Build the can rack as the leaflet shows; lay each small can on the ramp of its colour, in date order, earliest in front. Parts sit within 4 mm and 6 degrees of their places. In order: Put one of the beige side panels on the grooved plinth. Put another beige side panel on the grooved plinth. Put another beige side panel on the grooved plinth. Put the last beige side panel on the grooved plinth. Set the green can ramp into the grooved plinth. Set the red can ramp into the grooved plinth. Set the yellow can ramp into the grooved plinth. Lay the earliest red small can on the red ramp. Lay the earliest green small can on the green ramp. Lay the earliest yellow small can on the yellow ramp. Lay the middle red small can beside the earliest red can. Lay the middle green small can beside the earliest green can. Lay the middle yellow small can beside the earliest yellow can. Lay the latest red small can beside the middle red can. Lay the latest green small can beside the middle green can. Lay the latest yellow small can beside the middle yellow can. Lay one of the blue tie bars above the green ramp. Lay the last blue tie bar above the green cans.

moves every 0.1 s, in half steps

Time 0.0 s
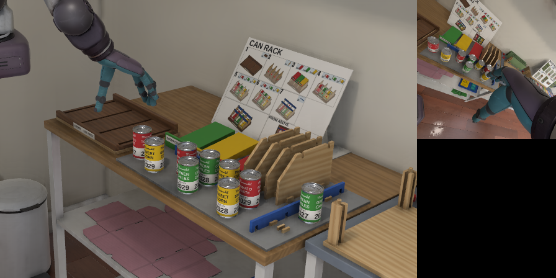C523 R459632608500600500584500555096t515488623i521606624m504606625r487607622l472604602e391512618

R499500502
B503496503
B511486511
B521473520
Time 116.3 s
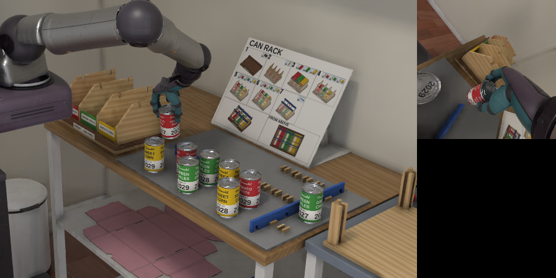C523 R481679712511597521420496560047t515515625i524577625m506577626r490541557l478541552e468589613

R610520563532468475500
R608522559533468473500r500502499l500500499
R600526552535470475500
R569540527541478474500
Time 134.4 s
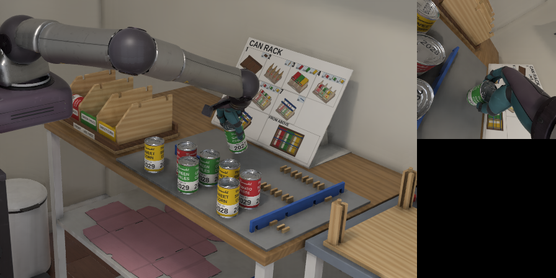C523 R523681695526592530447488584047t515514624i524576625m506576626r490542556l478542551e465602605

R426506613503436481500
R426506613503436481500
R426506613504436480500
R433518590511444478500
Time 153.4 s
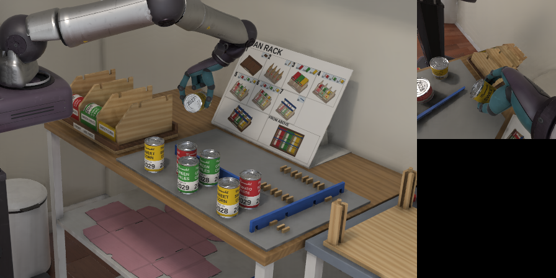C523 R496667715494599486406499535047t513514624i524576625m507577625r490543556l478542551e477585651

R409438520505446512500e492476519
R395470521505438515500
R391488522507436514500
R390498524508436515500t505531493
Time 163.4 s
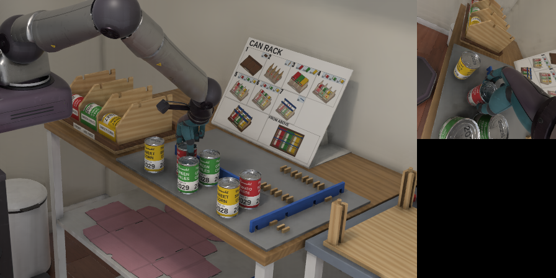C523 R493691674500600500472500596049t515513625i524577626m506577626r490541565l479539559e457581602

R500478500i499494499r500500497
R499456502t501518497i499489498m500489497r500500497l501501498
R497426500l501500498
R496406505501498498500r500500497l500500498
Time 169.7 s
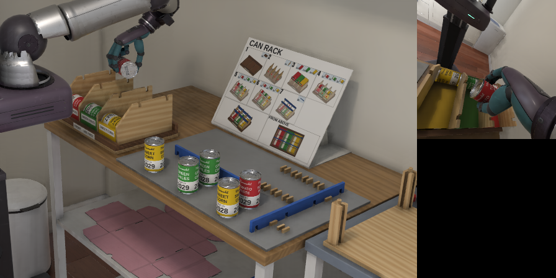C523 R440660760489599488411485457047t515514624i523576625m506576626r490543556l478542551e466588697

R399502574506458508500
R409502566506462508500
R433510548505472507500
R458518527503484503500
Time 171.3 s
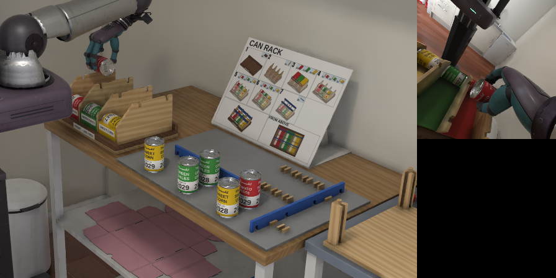C523 R422664773487599489426483435047t515514624i523576625m506576626r490543556l478542551e454595715

R498536493506502505500
R498560493506502505500e514542496
R500576494e507548501
R498586496e498556514
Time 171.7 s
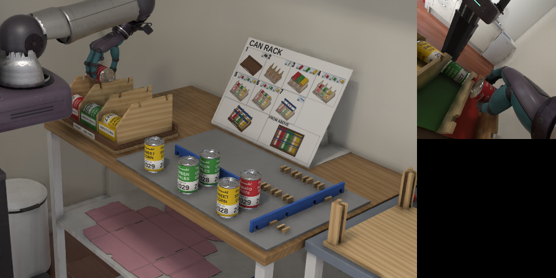C523 R422672773484598492425483436047t515514624i523576625m506576626r490543556l478542551e456601714

R500586497
R498574499
R500560497
R500544497
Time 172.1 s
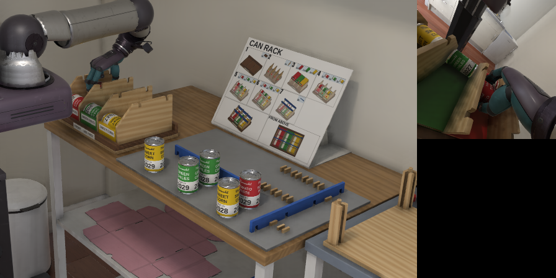C523 R422686773484598492426483436047t515514624i523576625m506576626r490543556l478542551e454608716

R500534497t502531493i500485498
R498520496
hold
hold
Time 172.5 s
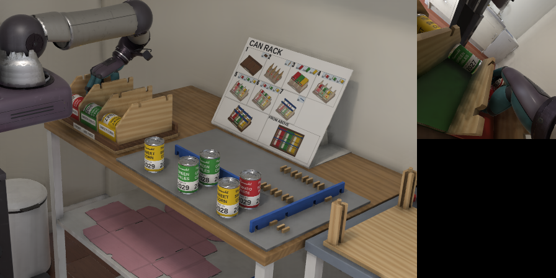C523 R421691773484598492425483436047t515514624i525576625m507576626r490543556l478542551e454611717

hold
Rt502523496i499489498m499488497
Rt501508499i500496499m499496499
R501496498t500499500i500501500m500501500
R500494497t500497500i500503500m500503500
R498486496t500496500i500505500m500505500
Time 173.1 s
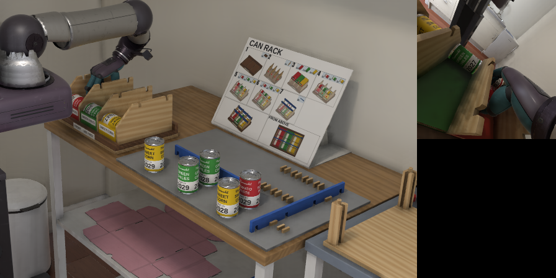C523 R422691773485598492425483436052t514511624i525578625m507579626r490543556l478542551e454611717

R494478492t501492500i499510500m500510499r500498503l500499504
R491472489t501495500i499508500m500507499r500499503l500499503
R488470487t500498500i499504500r500498506l501498506
R491456489t500501500m499500500r500500504l501499503
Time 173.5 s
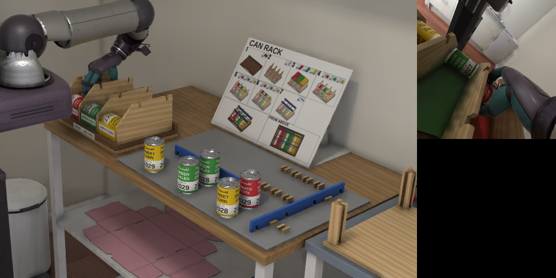C523 R420686772485598492425483435065t515506624i524587625m507587625r490541561l478540556e455608716

R494436492m500499500r500500504l500500503
R498410493t500501500r500500502l500500502
R502390491500502500500r500500502e511442478
R517384475498514499500r500500502e528436455
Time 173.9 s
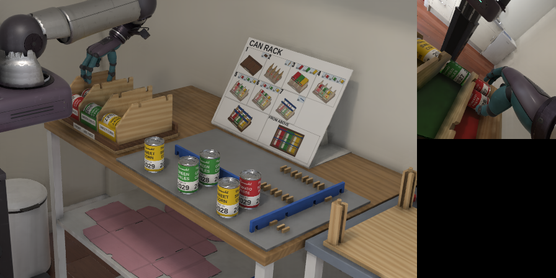C523 R420671771485599492425483436064t515507624i524586625m507586625r490541564l478539558e457599713

R533392455498528499500l501500501
R557424428497544497500r500499501
R571454411497556497500r500499501
R580482398495564496500
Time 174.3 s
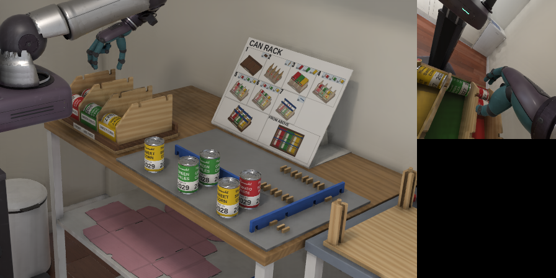C523 R430659759485599495410484458064t515507624i524586625m507586625r490541566l479539559e466587696

R582492396495566496500
R581498393495566496500
R581498393497566495500
R581498393497568495500
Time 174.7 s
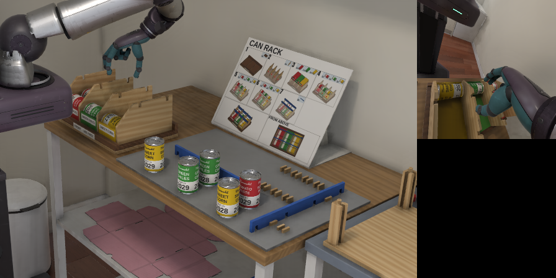C523 R444658741487599498401487497064t515507624i524586625m507586625r490540566l479539559e473579669

R583498395497568495500e494462347
R582500396495568496500e482466355
R582500396495566496500e470466363
R582498396495566493500e459464373
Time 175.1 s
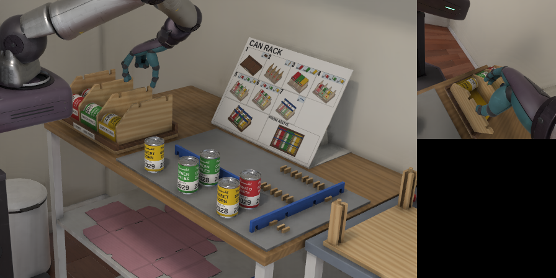C523 R459658723489599501408490537064t515507624i524586625m507586625r490540566l479539559e471572643

R580498395495566493500e451464382
R580498395495566493500
R580500398497566495500
R580500398497566495500
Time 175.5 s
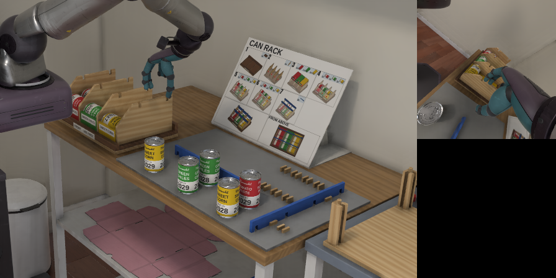C523 R473658706494600502429494571064t515507624i524586625m507586625r490540566l479539559e462566623

R580500398497568495500
R582500396495568493500
R580502398495566493500
R579512399497558495500
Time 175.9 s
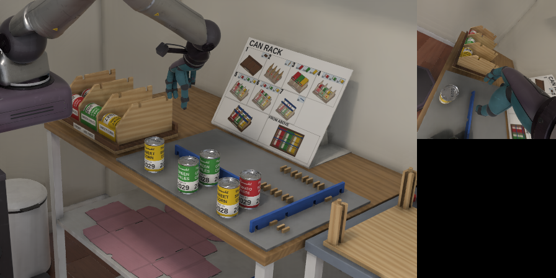C523 R488659688497600501463498593064t515507624i524586625m507586625r490540566l479539559e451561611

R576524402497550495500
R574546408498536496500
R569562414498524496500
R562574422498514499500
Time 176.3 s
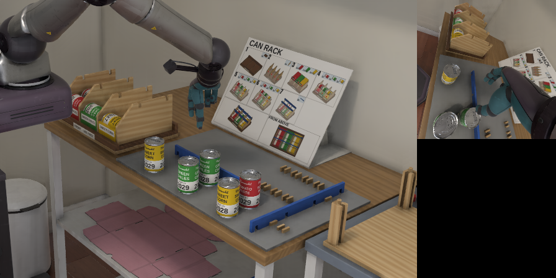C523 R501667672500600501483499599064t515507624i524586625m507586625r490540566l479539559e449565604

R554576431498506499500
R540564447
R527548463
R514528481
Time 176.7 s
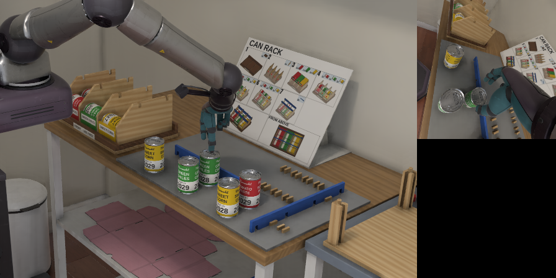C523 R508678663499600500485499599064t515507624i524586625m507586625r490540566l479539559e453575601

hold
hold
R497498500
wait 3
R496498502
hold
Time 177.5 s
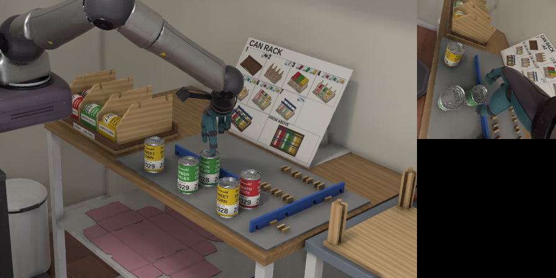C523 R509679662500600500485500599064t515507624i524586625m507586625r490540566l479539559e453576600

R497498503
R497498503
hold
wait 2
R497512500
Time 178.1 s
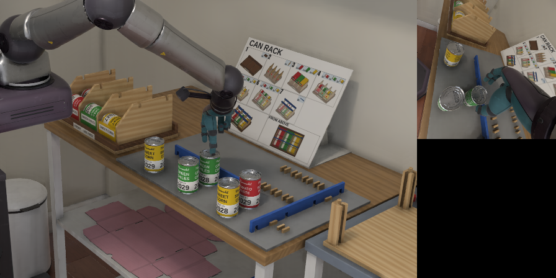C523 R508679663500600500485500599064t515507624i524586625m507586625r490540566l479539559e454576601

R497528500
R497544500
R497552500
R497548500
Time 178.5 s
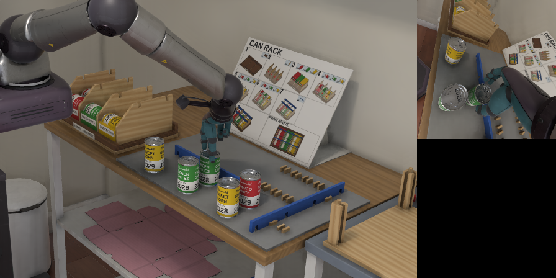C523 R508685662500600500485500599064t515507624i524586625m507586625r490540566l479539559e456580600

R497540500
R497524500
hold
R497502500
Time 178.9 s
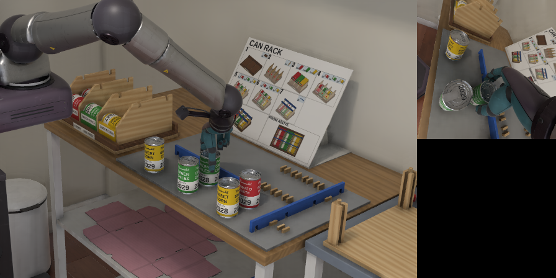C523 R508690662500600500485500599064t515507624i524586625m507586625r490540566l479539559e457584600

hold
hold
Rt500512500i500488500m500488500
hold
Rt500511500i500488500m500488500
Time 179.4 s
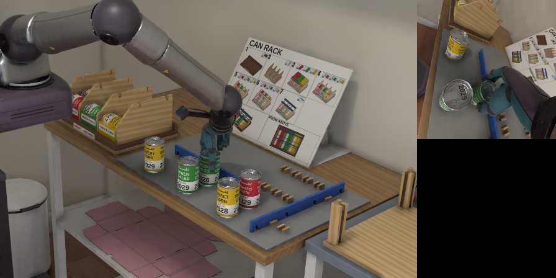C523 R508691662500600500485500599049t515514625i524578626m507578626r490540566l479539559e457584600

Rt500501500i499500500m500499500
Rt501509499i499498499m500497499r500500498l500500499
Rt501516498i499495499m499494498r500500497l500500497
R497488500t501518497i499493499m499493498
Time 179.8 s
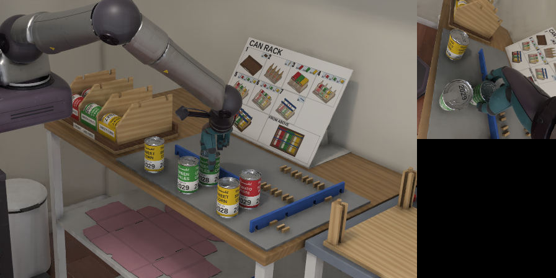C523 R508691662500600500485500599048t515515625i524578625m506578626r490540564l479540557e457584600

R497468500t501519497i499490499m500490498r500500497l501501497
R496442507501498498500r500500497
R496420517503492497500m500489497l501501498
R492424546508480491500t500518497r500500497l500500498
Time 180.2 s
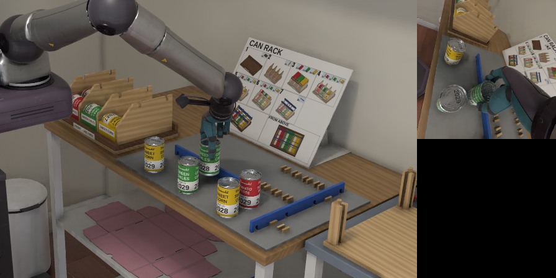C523 R508681664501600501482499598047t515515625i524577626m506577626r490540561l479541554e455579600

R491452582512462484500
R486484612517450477500r500501497l500500498
R487506626519442474500
R486512630521440473500
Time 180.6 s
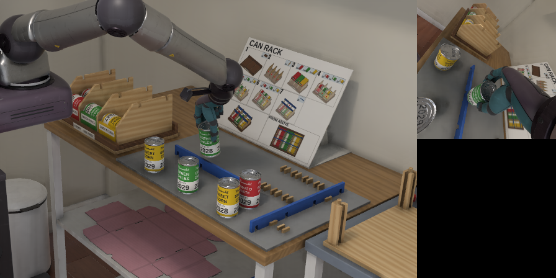C523 R507678683512598513454494588047t515515624i524577626m506577625r490541558l479541552e459581604

R487514631521440473500m500490498r500501498l500501499
R486514630521440473500
R486514630522440474500
R487516629522440474500r499501499
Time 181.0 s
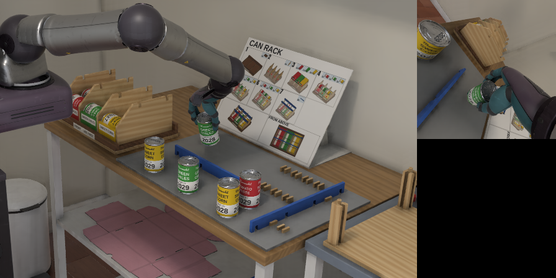C523 R505681706519593531424494565047t515515624i524577626m506577626r490542556l478541551e468591613

R487516626523442473500
R486528599528452471500
R484544555536466470500e507594492
R482554506532482478500
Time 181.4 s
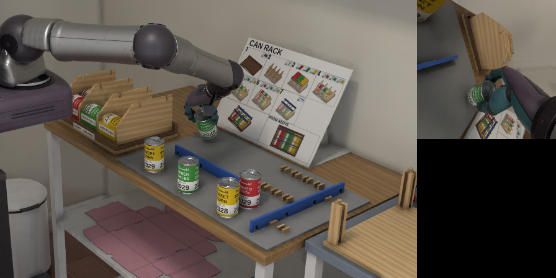C523 R504687723523582552409499542047t515515624i524577626m506577626r489542556l478542551e474603621

R480546475516494490500
R480538465493498502500
R482536463475500510500
R483542467463500516500
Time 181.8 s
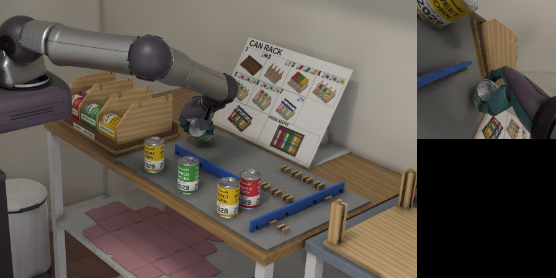C523 R500693717522584550408500540047t514514624i524576626m506577626r489542556l478542551e473609617

R488542477457500519500
R493528486453500521500
R497514497446500522500
R500502506441500526500
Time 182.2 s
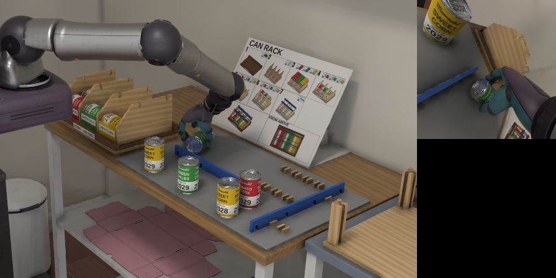C523 R499699714510597524408499540048t514514624i524577626m506577626r489542556l478542551e477603630

R502498510437500527500
R504496511442500524500
R502496510452500519500
R499496507465500513500
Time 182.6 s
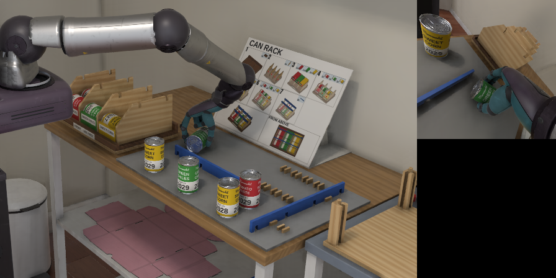C523 R500699714496600492408499540048t514514624i524577626m506577625r489542556l478542551e480602651

hold
R497498500492500503500
hold
hold
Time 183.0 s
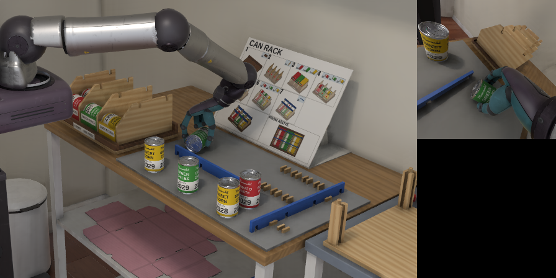C523 R499699714493599486408500540048t514514624i524577626m506577625r489542556l478542551e480603656

hold
R498480499t503528494i499487497m500487496
R498458499t504531493i499485497m499486496
R498426499
R497402500m499485496r500501500
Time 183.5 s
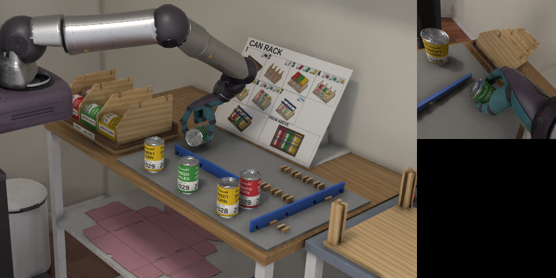C523 R499693714494599486408500540047t515514624i524577625m506577625r489542556l478542551e480599655

R497380500t503531493
R495372503500498500500e485430484
R481374510500492503500
R463382521502482504500
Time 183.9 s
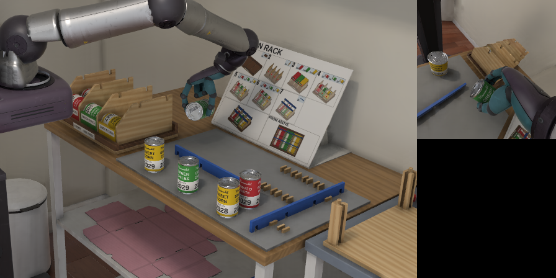C523 R499672715494599486408500539047t515514624i524576625m506576626r490543556l478542551e477587653

R438406539503468505500
R416432554505456507500
R399464566505448510500
R393484569506444511500
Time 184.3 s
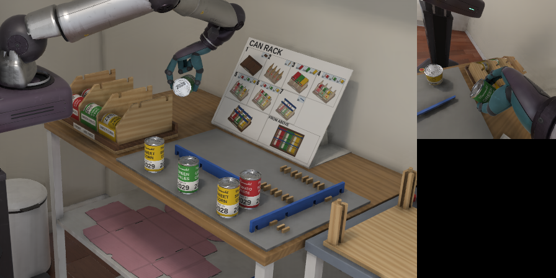C523 R486659723493599487402495517047t515514624i524576625m506576626r490543556l478542551e475579658

R390496569506442511500
R390502569508442512500
R389502571508442512500e492526586
R389502571508444512500
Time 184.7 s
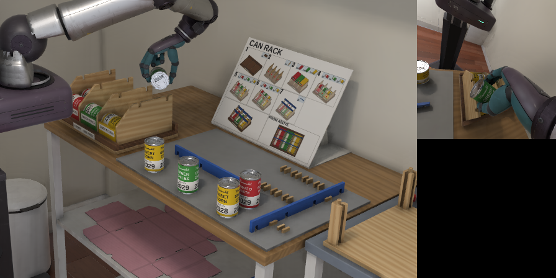C523 R467659736490599488402488482047t515514624i524576625m506576626r490543556l478542551e474581672

R390502569506444511500
R390502569506444511500
R396502566506444511500
R407504559508450509500
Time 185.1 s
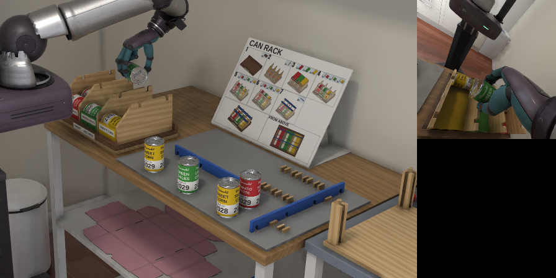C523 R449660748488599488415484449047t515514624i524576625m506576626r490543556l478542551e470586688

R431512543505464507500
R458520524503478503500
R482518508502490501500
R494510500
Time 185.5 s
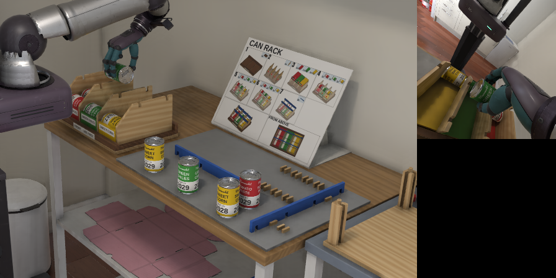C523 R439663754487598488426483435047t515514624i524576625m506576626r490543556l478542551e466589698

hold
hold
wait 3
R502496494
hold
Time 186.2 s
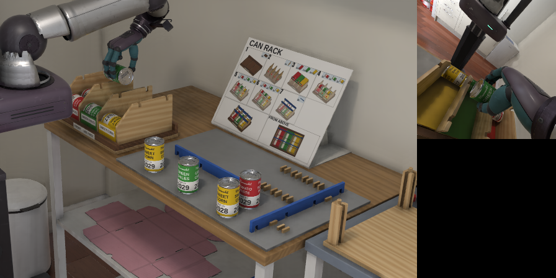C523 R439664754487598488426483435047t515514624i524576625m506576626r490543556l478542551e466589698

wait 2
R500498497
hold
R498502496502500501500
R497516495505500504500
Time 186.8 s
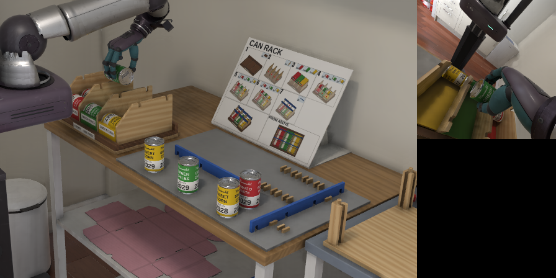C523 R439664754487598489426483435047t515514624i524576625m506576626r490543556l478542551e466589698

R497534495508498507500
R497558495508498507500
R498576496e509550505
R498584496e506558511
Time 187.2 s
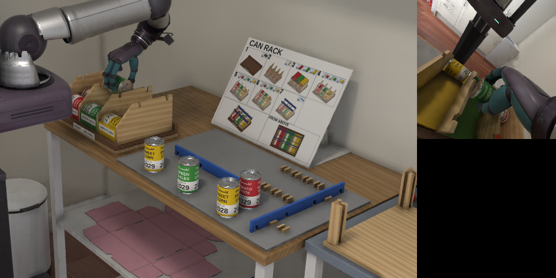C523 R439675754484598492427482434047t515514624i524576625m506576626r490543556l478542551e467594697

R500584497
R500572497
R500560497
R500544497
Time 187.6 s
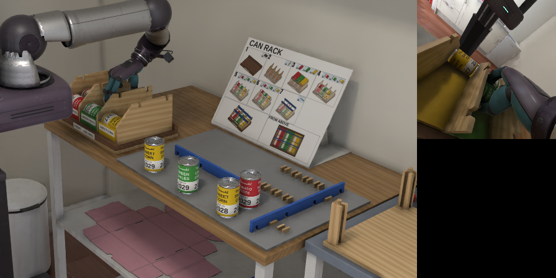C523 R439687754483598492427482434047t515514624i524576625m506576626r490543556l478542551e468603700

R500532497
R500518497
hold
R500500497
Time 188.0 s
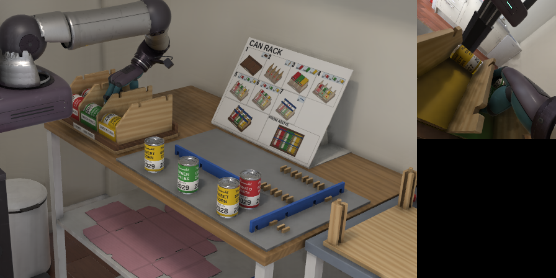C523 R439691754484598492427483434047t515514624i524576625m506576626r490543556l478542551e467606700

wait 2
Rt501516498i499493499m500492498
Rt501500500i500499500m500499500
R500496497t500498500i500502500m500502500
R500494497t500496500i500504500m500504500
R498486496t500493500i500509500m500509500r500499502l500499501
R494478492i500508500r500500504l500499504
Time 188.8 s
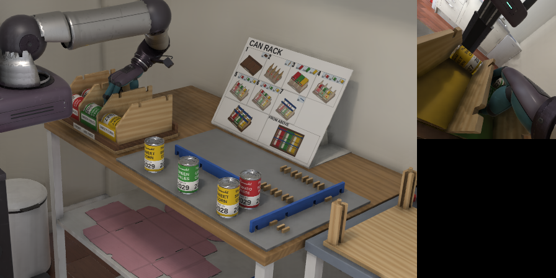C523 R439690754484598492427483434057t515509625i524582626m506581626r490543556l478541552e467605700

R489474488t500498500i500505500r500499504l500499503
R488472487i500501500r501497504l501499505
R491458489r500498504l501499504
R495438493t500501500m500499500r500499505l501499504
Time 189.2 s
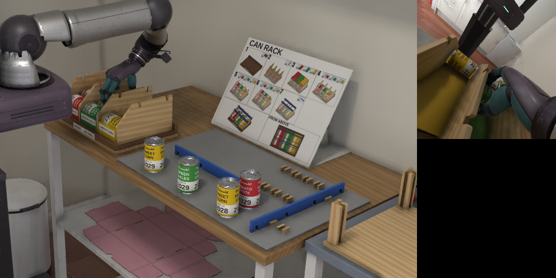C523 R437685752484598492427483434064t515507625i524586626m506586626r490540562l478540557e468601698

R498410493500502500500
R503392490500506500500
R519392466498518499500r500500501e515434439
R537408439497534497500e527438404
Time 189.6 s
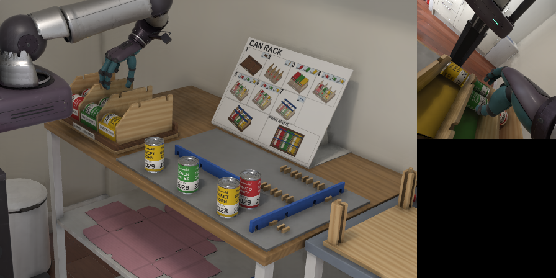C523 R438669750484598493425483437064t515507625i524586626m506586626r490540565l479539559e469590693

R554440412497548497500
R563468396497558497500
R568488390495564496500
R569496386495566496500
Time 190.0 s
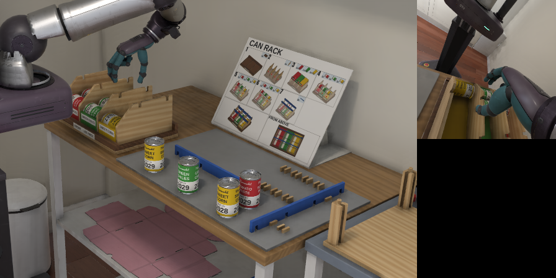C523 R448661735485599496408484464064t515507625i524586626m506586626r490540566l479539559e474581669

R569498386495566496500
R569500386495564496500
R568500387495564496500
R570498388495564496500
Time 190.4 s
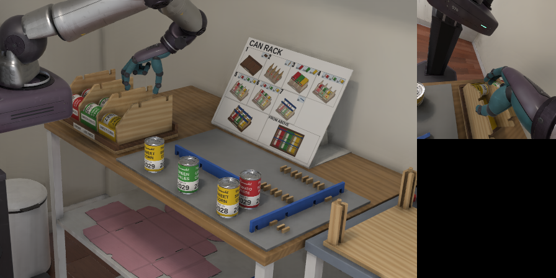C523 R460661715486599499401486502064t515507625i524586626m506586626r490540566l479539559e472574644

R568498387495566496500
R568498387495566496500e451476382
R568500387495566496500e446480391
R568500387495564496500e444482402
